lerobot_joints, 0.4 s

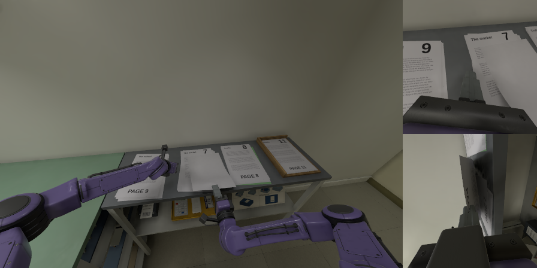R joints 54 51 76 126 -71 97 -14, 482 -131 925, 99 5 -11, -11 -1 -99, 2. L joints 86 34 77 92 35 50 44, 648 62 931, 64 -27 -72, -39 -92 0, 0. Torso joints 778. Base. Camera 136 -13 1510, 80 -12 -59, -15 -99 0
{"right_j1.pos": 53.6, "right_j2.pos": 50.8, "right_j3.pos": 76.4, "right_j4.pos": 126.4, "right_j5.pos": -70.7, "right_j6.pos": 97.4, "right_j7.pos": -13.7, "right_grip.pos": 2, "left_j1.pos": 86.4, "left_j2.pos": 33.5, "left_j3.pos": 76.5, "left_j4.pos": 92.5, "left_j5.pos": 35.3, "left_j6.pos": 50.4, "left_j7.pos": 44.3, "left_grip.pos": 0, "t1.pos": 778.3, "forward.pos": 0.0, "left.pos": 0.0, "turn_left.pos": 0.0}

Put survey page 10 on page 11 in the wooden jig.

{"right_j1.pos": 64.2, "right_j2.pos": 48.4, "right_j3.pos": 89.3, "right_j4.pos": 131.8, "right_j5.pos": -54.3, "right_j6.pos": 111.1, "right_j7.pos": -32.6, "right_grip.pos": 0, "left_j1.pos": 86.4, "left_j2.pos": 33.5, "left_j3.pos": 76.5, "left_j4.pos": 92.4, "left_j5.pos": 35.3, "left_j6.pos": 50.4, "left_j7.pos": 44.3, "left_grip.pos": 0, "t1.pos": 778.1, "forward.pos": 0.0, "left.pos": 0.0, "turn_left.pos": 0.0}
